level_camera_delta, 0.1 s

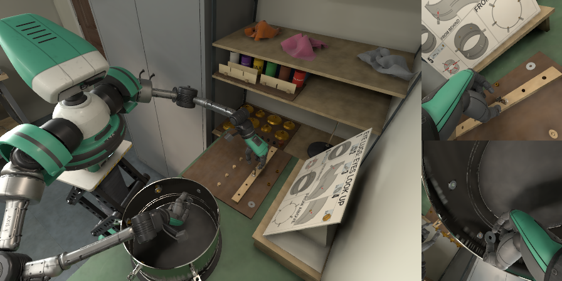R -75 697 455, 43 5 90, 5 100 -8, 12, tips 17 28 107, 17 65 107, 6 44 65, -10 42 58, -21 41 52. L 186 735 648, 0 100 1, -80 -1 60, 17, tips 15 -25 124, 15 -70 125, 7 -43 74, -10 -41 66, -22 -39 60. Base. Camera 833, 0 68 73, 100 0 0

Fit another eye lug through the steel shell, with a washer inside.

R499517512507508505497t499501499i500497498m500500501r500499501l500500500 L500501500500500500500t500500500i500500500m500500500r500500500l500500500 B500500500
